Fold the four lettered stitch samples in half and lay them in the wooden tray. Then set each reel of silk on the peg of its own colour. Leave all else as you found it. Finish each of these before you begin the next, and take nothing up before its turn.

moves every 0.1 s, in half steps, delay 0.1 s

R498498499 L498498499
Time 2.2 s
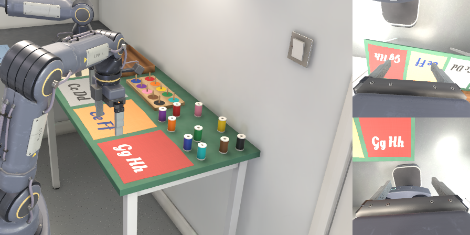C528 R461652516500600500555500416110e436582443 L434650579500600500445500584110e357583565

R502502501500496500500 L503504499500504500500
R507510505500490500494 L508510501500512500494
R515520510500480500500 L516520502500522500500
R522526515500472500490 L523526503500530500490
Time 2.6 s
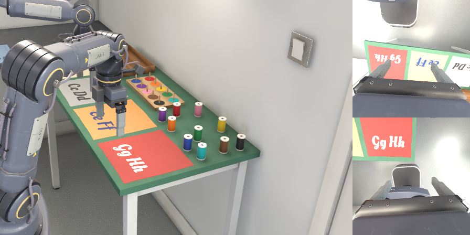C528 R462653517500600500559500419105e436582444 L435651579500600500450500586108e358583566

R525530519500468500500 L526532504500534500500
R525532519500468500496 L528534505500536500496
R525534519501466498500 L528534505501538498500
R527534519501466498496 L529534503501538498496
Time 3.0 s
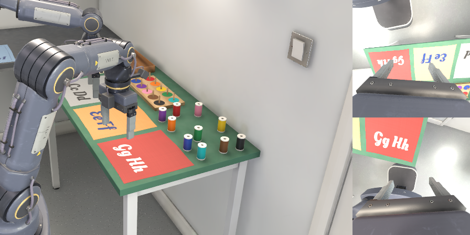C528 R468659521500600500575500434096e440583449 L441658580499600500472500596096e364584568

R525532519500468500500 L527532502500536500500
R525530519502468501496 L528532505500536500496
R527532519502466501500 L528534505500536500500
R525532519500468500496 L528532505501536498496
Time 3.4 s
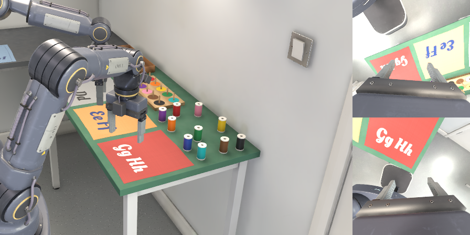C528 R473666525500600500589500454088e445585454 L447665582500600500498500600088e371586571

R525532519500468500500 L529532503501538498500
R525530519501468498496 L526532504500536500496
R526532517501466498500 L526534504500536500500
R525534519501466498496 L528534505500536500496
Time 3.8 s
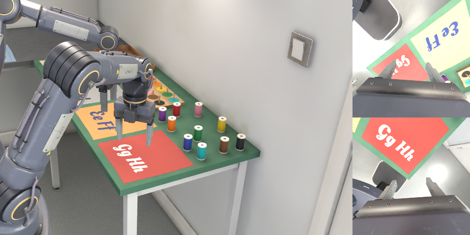C528 R479673529500600500597500476080e450588460 L453672583499600500524500597080e378589573

R525532519500468500500 L528532505501536498500
R527532519500466500497 L528534505500536500497
R527532519502466501500 L528532505500536500500
R525532519502468501496 L529534503500538500496
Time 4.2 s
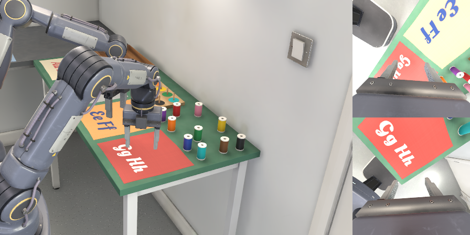C528 R484680533500600500600500500073e456592465 L459679584499600500548501588073e385593577

R525532519500468500500 L527532502501538498500
R525532519501466498496 L528534505501536498496
R524532520501466498500 L528532505501536498500
R527530519501468498497 L528532505500536500497
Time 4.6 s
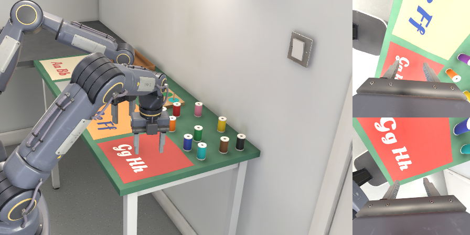C528 R490687537500600500597500523065e462597470 L465687585500600500569500572065e391598580

R525530519500470500500 L526530504500534500500
R522526515500472500500 L523528503500530500500
R515522510500478500500 L518522503501524498500
R512514509500484500500 L513516501500518500500
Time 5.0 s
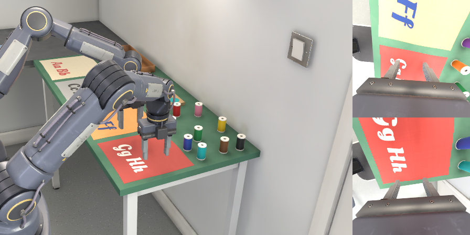C528 R495693541500600500590500543062e467602474 L470693586500600500584500554062e397604582

R507508505501490498500 L506508500500512500500
L503502499
hold
hold
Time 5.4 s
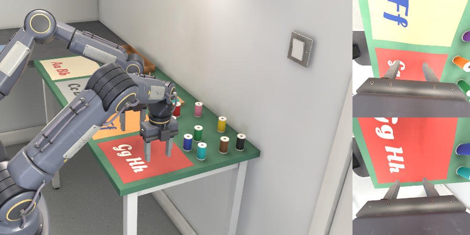C528 R496695542500600500587500548062e469604476 L472695586500600500588500548062e399606583

R498498499
hold
hold
R498496499 L496498499
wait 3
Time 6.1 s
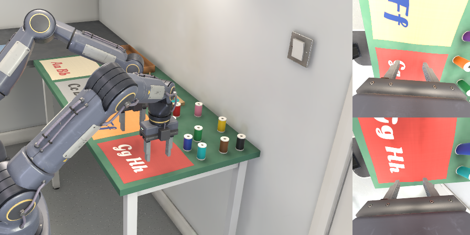C528 R496695542500600500588500548062e469604476 L472695586500600500588500548062e399606583

R498516499 L499516497
R498534499 L501534498
R499546497 L500546500
R499544497 L499542502
R498534499 L500534500
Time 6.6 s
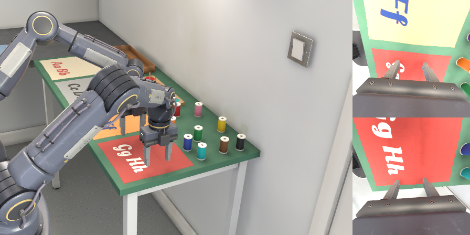C528 R496700542500600500588500548062e470606477 L472700586500600500588501548062e401608584

R498526499 L500526500
R498516499 L498516499
R499512497 L498510499
R500506500 L498506499
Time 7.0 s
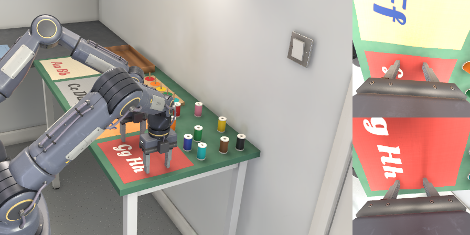C528 R496706542500600500588500548062e471608479 L472706586500600500588501548062e403611585

R501506498500500500497 L500504500
R501506498500500500508 L500504500500500500497
hold
hold
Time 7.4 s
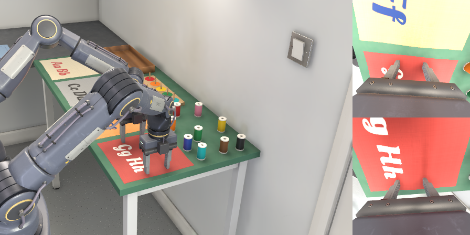C528 R496707542500600500588500548060e472609479 L472707586500600500588500548062e403611585

L500502500500500500496
L500502500500500500509
hold
hold
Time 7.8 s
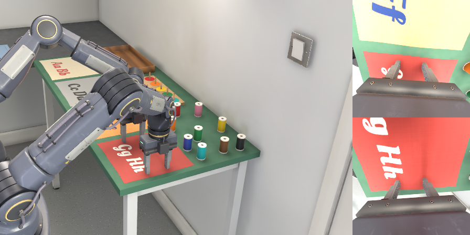C528 R496707542500600500588500548060e472609479 L472707586500600500588500548058e403611585

R499504497500500500495 L498502499500500500495
R499504497500500500490 L498502499500500500490
R499502497500500500490 L498502499500500500490
R498502499500500500490 L498502499500500500490
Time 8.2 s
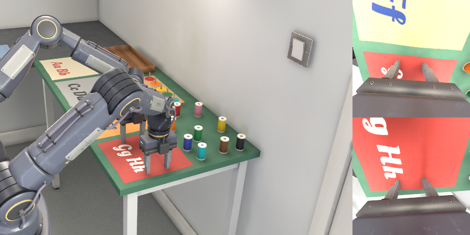C528 R496707542500600500588500548052e471609479 L472707586500600500588500548060e403611585

L498500499500500500490
L496500499500500500490
hold
hold
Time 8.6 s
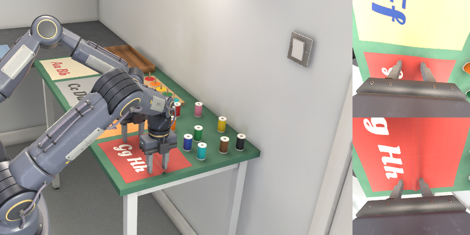C528 R496707542500600500588500548043e471609479 L472707586500600500588500548050e403611585

hold
R498502499500500500492 L498502499500500500494
hold
hold
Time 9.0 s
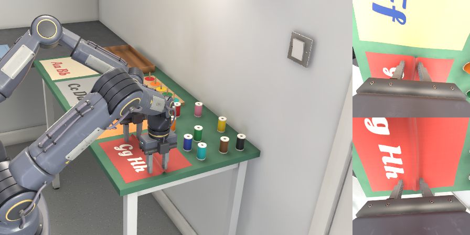C528 R496707542500600500588500548043e471609479 L472707586500600500588500548036e403611585

hold
hold
hold
R499502497502500501493 L498500499500500500493
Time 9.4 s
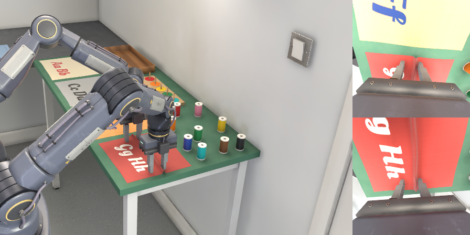C528 R496707542500600500588500548035e471609479 L472707586500600500588500548036e403611585

hold
hold
L498502499500500500504
hold
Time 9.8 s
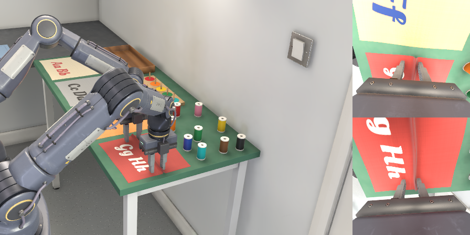C528 R496707542500600501588500548029e472609478 L472707586500600500588500548036e403611585

L498500499500500500497
R498502499498500499493 L500502500500500500493
hold
L498500499500500500493
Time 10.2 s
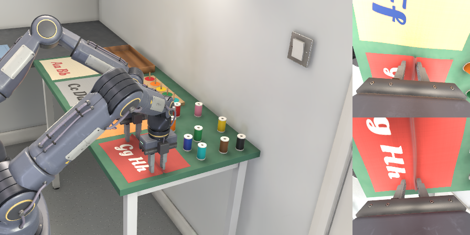C528 R496707542500600500588500548029e471609479 L472707586500600500588500548029e403611585

R499502497500500500504
hold
hold
R499502497500500500493 L499502497500500500493
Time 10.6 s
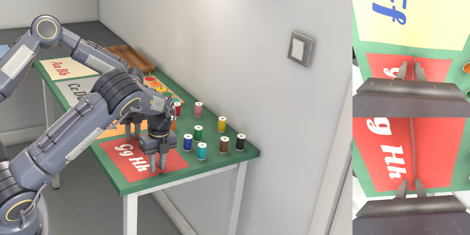C528 R496707542500600500588500548023e471609479 L472707586500600500588500548023e403611585

hold
hold
hold
hold
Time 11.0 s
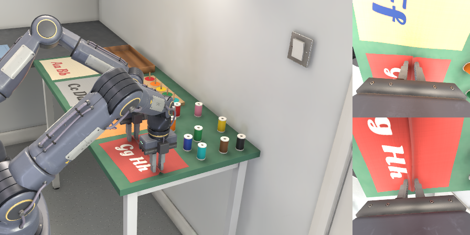C528 R496707542500600500588500548016e471609479 L472707586500600500588500548016e403611585

hold
R500502500500500500493 L498500499500500500493
hold
R498502499500500500497 L499502497500500500493
hold
